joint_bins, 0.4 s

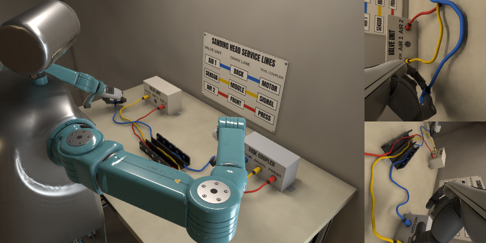R joints 103 76 -97 117 88 -39 -45, 522 -284 141, 50 -13 -85, 25 97 0, 21, tips 16 22 106, 17 71 108, 6 44 74. L joints 67 81 -86 123 15 -48 31, 487 404 22, 31 51 -80, -85 53 0, 3, tips 18 -33 106, 20 -59 108, 6 -44 63. Torso joints 256. Base. Camera -93 -777 774, 53 64 -56, 77 -64 0

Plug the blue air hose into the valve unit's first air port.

128 128 128 128 128 128 128 55 128 128 128 128 128 128 128 128 128 137 128 127 118 163 172 69 0 128 128 128 128 128 128 128 128 128 128 128 128 128
